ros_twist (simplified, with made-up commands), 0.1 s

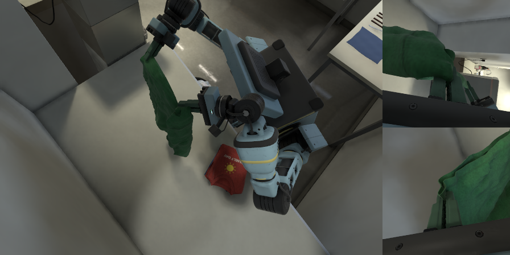R 584 -190 512, 72 39 -58, -63 1 -78, 3. L 535 45 539, 72 -52 -46, 15 -53 83, 5. Base. Camera 662 339 1117, -20 -34 -92, -94 34 8

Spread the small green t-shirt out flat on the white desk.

right_twist: {linear: {x: 0.000, y: 0.000, z: 0.000}, angular: {x: 0.00, y: 0.00, z: 0.00}}
right_gripper: {position: 0.004}
left_twist: {linear: {x: 0.000, y: 0.000, z: 0.000}, angular: {x: 0.00, y: 0.00, z: 0.00}}
left_gripper: {position: 0.000}
cmd_vel: {linear: {x: -0.007, y: -0.156}, angular: {z: 0.18}}
